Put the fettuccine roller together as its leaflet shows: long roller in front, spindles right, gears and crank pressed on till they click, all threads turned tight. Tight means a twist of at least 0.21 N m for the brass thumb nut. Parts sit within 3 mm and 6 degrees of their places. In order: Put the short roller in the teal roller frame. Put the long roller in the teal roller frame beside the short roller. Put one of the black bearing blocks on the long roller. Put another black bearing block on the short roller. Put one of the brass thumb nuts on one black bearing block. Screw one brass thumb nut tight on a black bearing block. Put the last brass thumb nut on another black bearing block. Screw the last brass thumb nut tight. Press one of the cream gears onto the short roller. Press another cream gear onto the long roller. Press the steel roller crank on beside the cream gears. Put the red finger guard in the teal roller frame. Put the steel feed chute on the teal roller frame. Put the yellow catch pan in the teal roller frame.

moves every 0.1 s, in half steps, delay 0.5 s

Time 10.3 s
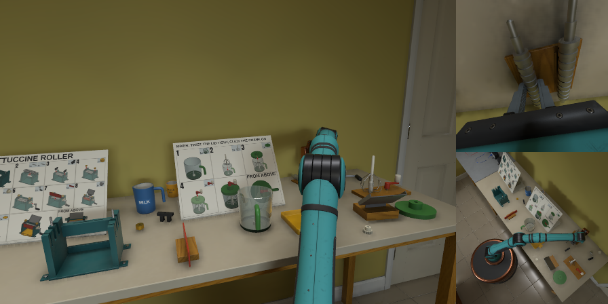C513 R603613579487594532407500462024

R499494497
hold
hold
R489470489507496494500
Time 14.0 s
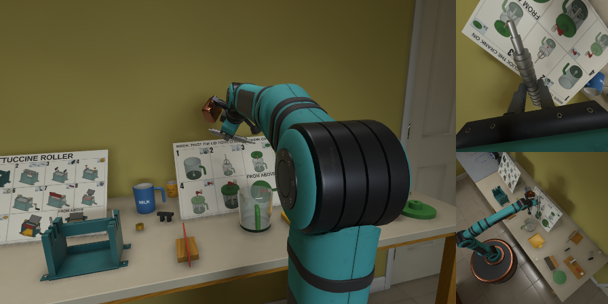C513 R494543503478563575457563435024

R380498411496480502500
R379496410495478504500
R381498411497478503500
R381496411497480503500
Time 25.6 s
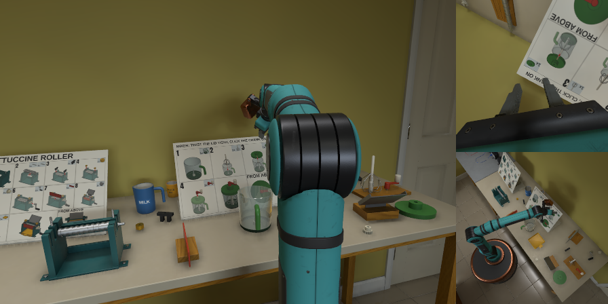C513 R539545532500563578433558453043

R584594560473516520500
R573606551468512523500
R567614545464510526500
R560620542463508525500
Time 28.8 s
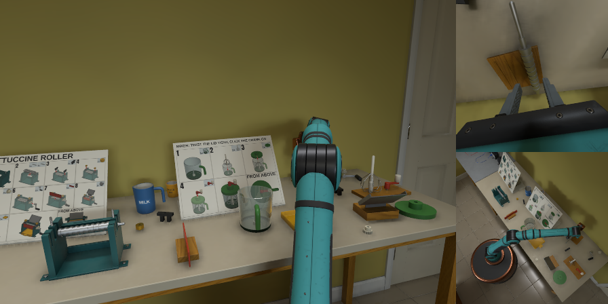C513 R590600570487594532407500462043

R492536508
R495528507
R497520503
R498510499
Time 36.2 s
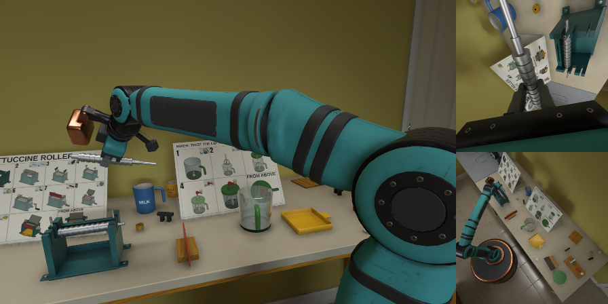C513 R411545435441565548505562422024

R500616498518508490500
R504596499516508491500
R506578501514506493500
R504554499510506494500
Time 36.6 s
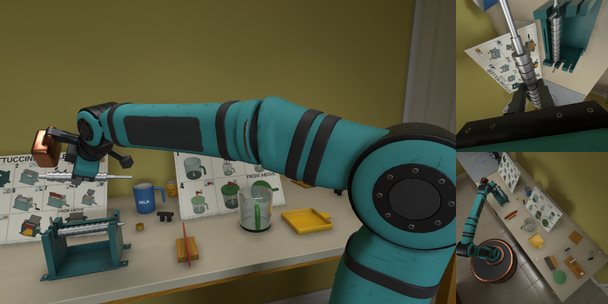C513 R398556425440564548514568428024

R504536499507504496500
R502516499
R502506499
hold
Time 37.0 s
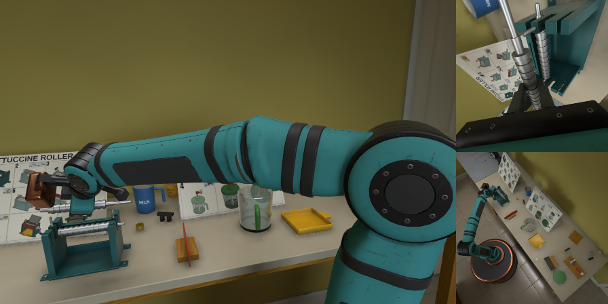C513 R396576424446562557515574435024

hold
hold
hold
hold
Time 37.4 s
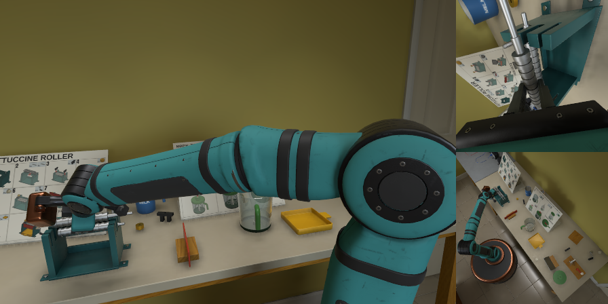C513 R397584424449560562516577438024

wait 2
R504494501
R503496503
R503504503498500500500
R504516501
R502528500500500500500
R502532499
R502534499
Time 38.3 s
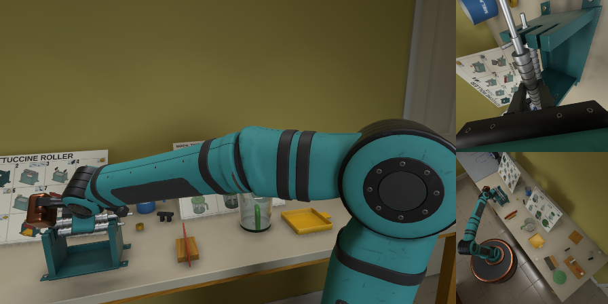C513 R397584424449560562516577438024

R504532499
R504528499
R502520499
hold
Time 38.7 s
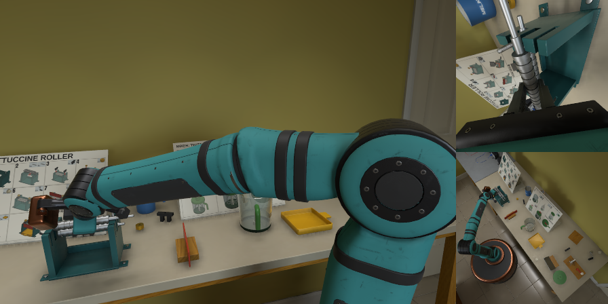C513 R397587425450561561516576437024

hold
R502500499
hold
hold
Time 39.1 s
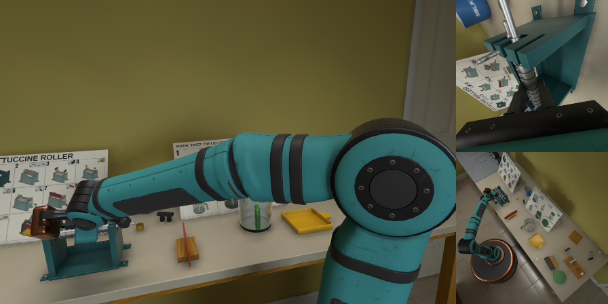C513 R397593425450561561516577438024

R502500499498500500510
R502500499498500500507
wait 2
R508490492
R520476476
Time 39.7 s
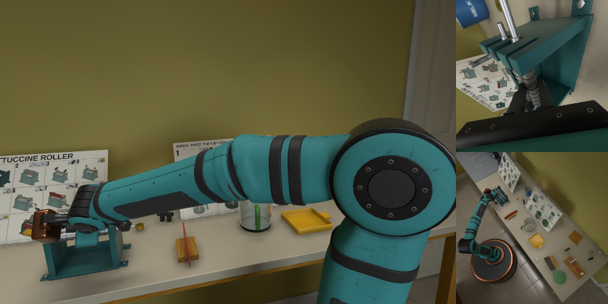C513 R397594425449560562516577438024

R530464464
R535458459
R527466466
hold
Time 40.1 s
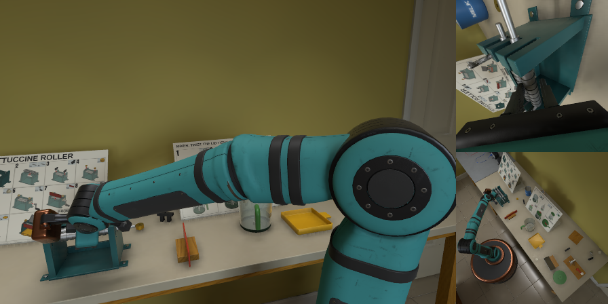C513 R397594425450561561516576437031

hold
R502496499
hold
hold
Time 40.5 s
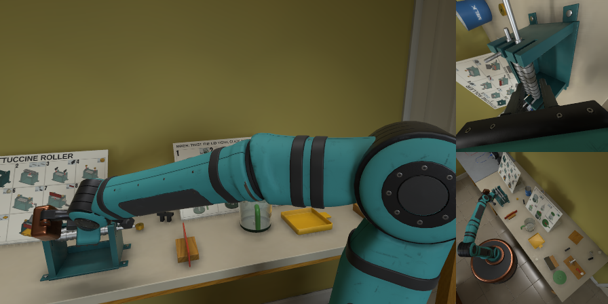C513 R401589419450561561516576437031

hold
R502498499
R504500499
hold
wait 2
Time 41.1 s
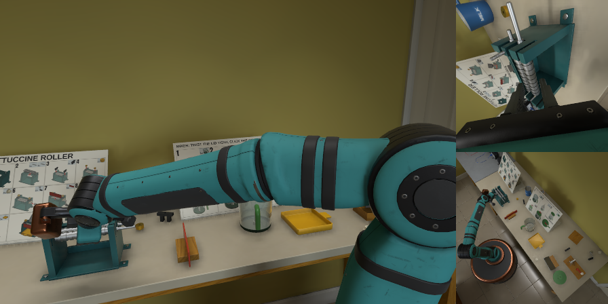C513 R403588418450561561516576437031

R520480509497502503507
R542462521492506506500
R572438534487508511500
R587426542481510512500
R599418547479512514500
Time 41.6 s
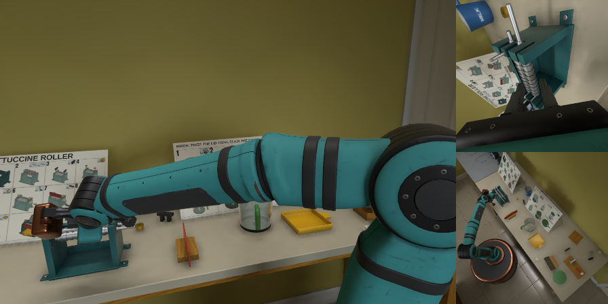C513 R403588418450561561516576437031

R602418551480514513500
R607422553481518512500
R611432557483520511500
R617442560486522510500
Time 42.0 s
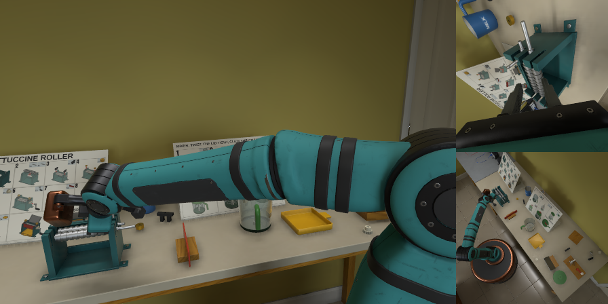C513 R412580423449562559510573432038

R622456563488524508500
R627468566488526505500
R630480566490528503500
R631490567492530501500
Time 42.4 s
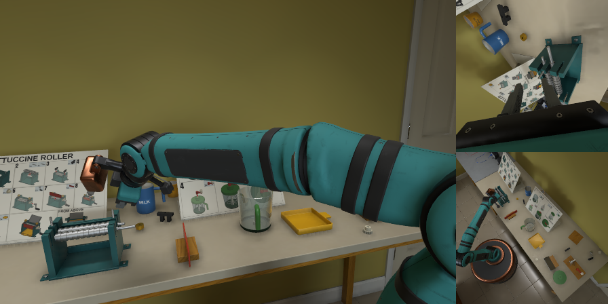C513 R427569430449565556500565424038

R631496569496532499500
R633498569495532497500
R633500568495532497500
R634500570495532497500
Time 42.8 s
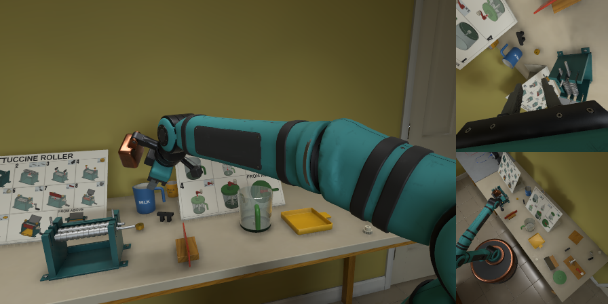C513 R450561442454567558485558420038

R634502568495534498500
R633502570495534498500
R634502570497534499500
R634500570497532499500
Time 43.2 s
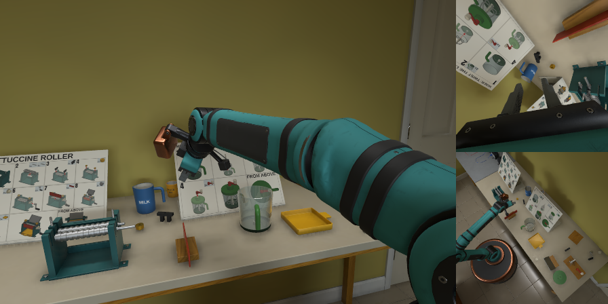C513 R469561452462569562473556421038

R634500568499532498500
R634500568500532500500
R635500567503532500500
R635500568503532500500
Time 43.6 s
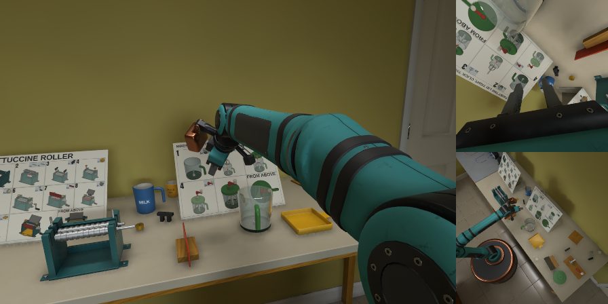C513 R490561464474571565459553426038

R634500568504532502500
R633500570504532502500
R634498569507532501500
R635498568509532502500
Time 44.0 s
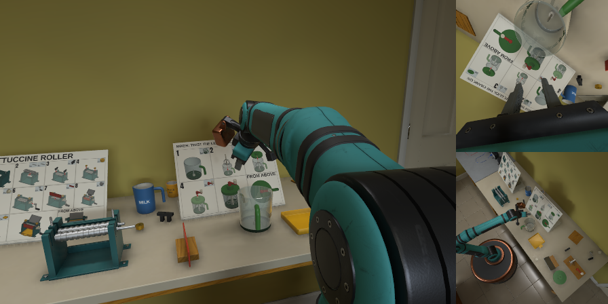C513 R515561477486571569445552435038

R633500568509532502500
R633498569509532501500
R632498568509532501500
R632502567508530502500
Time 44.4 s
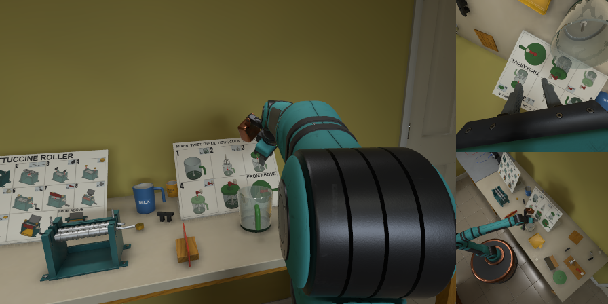C513 R534561487495570571435552445038

R632506567509530505500
R628518566507528510500
R625528564504526512500
R620544563500524519500
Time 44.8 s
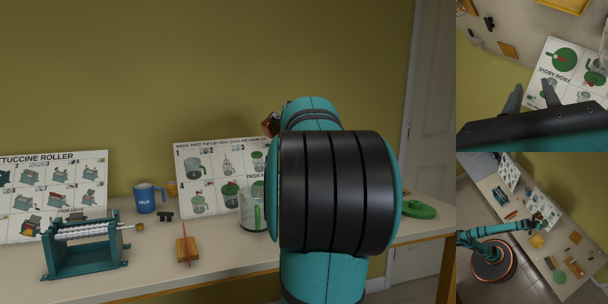C513 R556560498507567574425553460038

R614556560500520523500
R605572557499516531500
R599582552497512534500
R591590548495508538500
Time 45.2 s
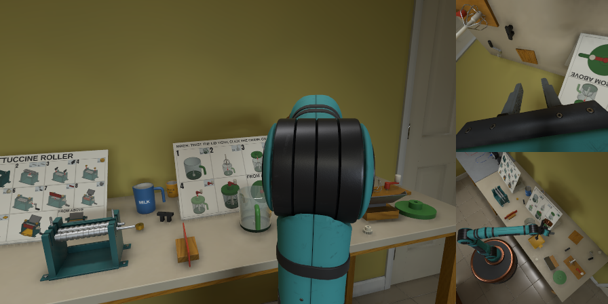C513 R578562510516564575418551474038

R584596545493506539500
R575592540494504538500
R566584534495504536500
R555570528496504530500
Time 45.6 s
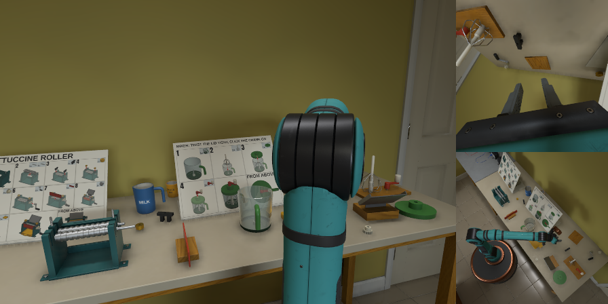C513 R596572520515567573409538484038

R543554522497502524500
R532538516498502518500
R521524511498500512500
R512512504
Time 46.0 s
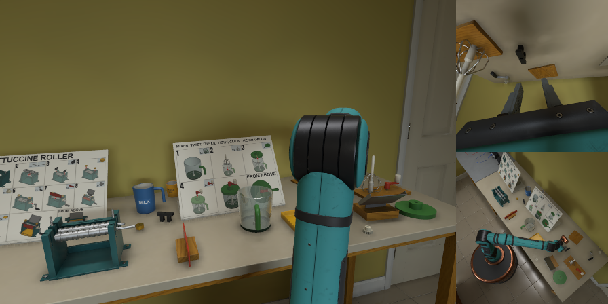C513 R612590528500572569402513486038

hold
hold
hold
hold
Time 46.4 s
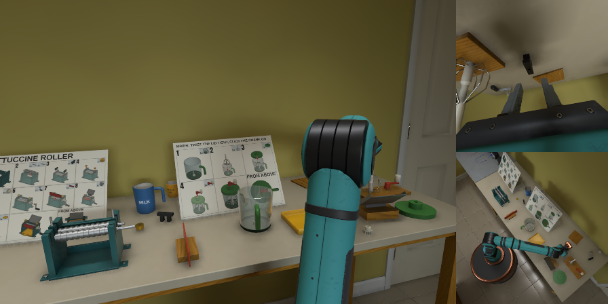C513 R618597532493573568401502487038

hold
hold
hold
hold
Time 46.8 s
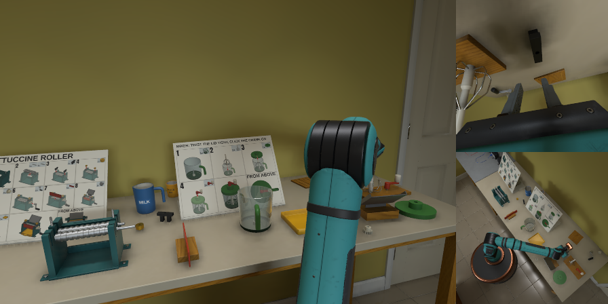C513 R619599532491573568401500487038

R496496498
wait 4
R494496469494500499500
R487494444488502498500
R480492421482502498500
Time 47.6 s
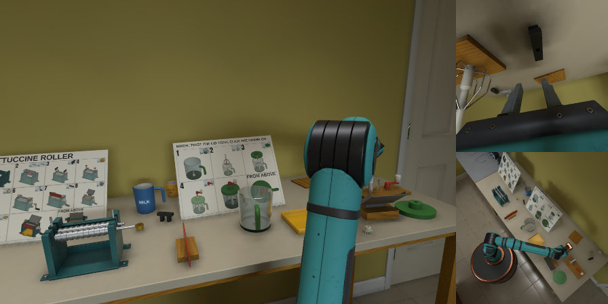C513 R619599532491573568401500487038

R480492419482502498500
R482502433484500498500
R488508452488500499500
R490524481492500499500
R494538503
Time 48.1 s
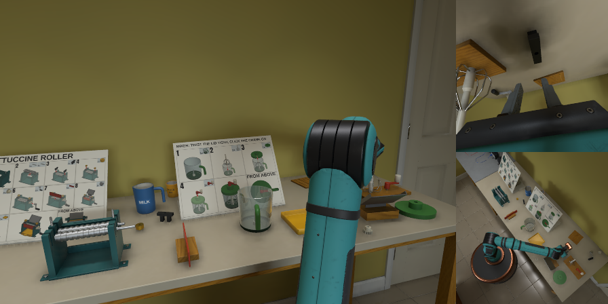C513 R617599527492575565401500488038

R494546517
R495544522
R496534516
R499526512
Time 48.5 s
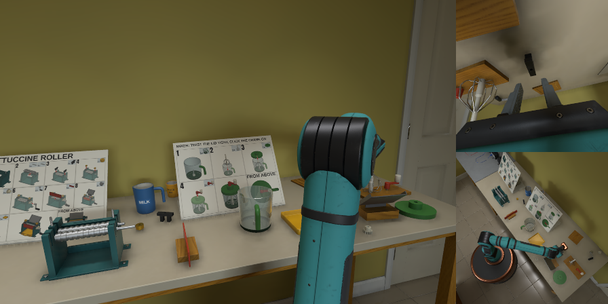C513 R615599517493581559401500488038

R499514506
hold
hold
R498496498500500500462
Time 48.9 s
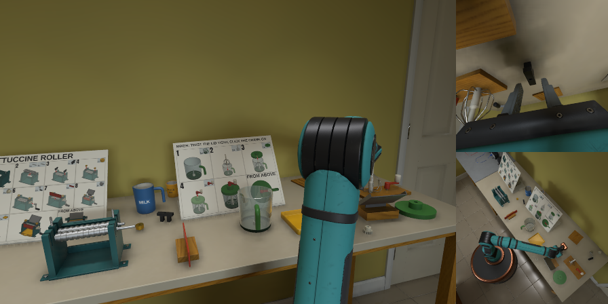C513 R614607520493582557401500488038

hold
hold
hold
R500494496
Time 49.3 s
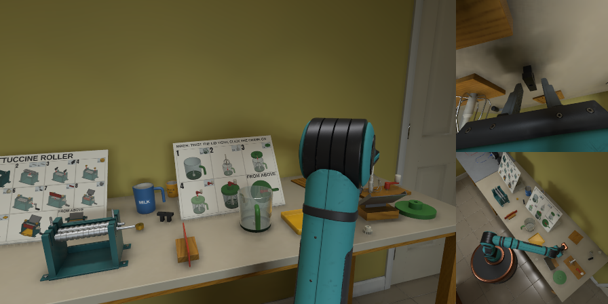C513 R614610521493582557401500488038

R500482496
R500466496
R498454498
R498454498
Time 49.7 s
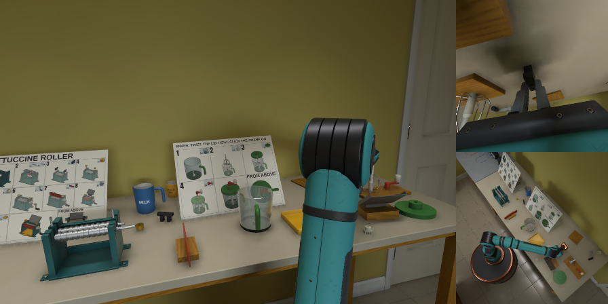C513 R614610521493582557401500488015

R500468498
R500482498
R500494498
hold
hold
